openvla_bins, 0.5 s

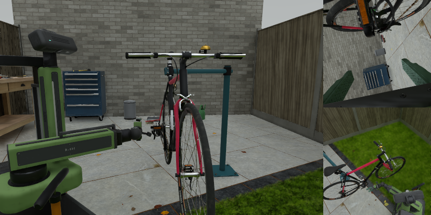R -152 144 1508, 1 -3 100, 1 100 3, 110. Camera 993, 0 -99 -17

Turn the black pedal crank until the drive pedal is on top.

done
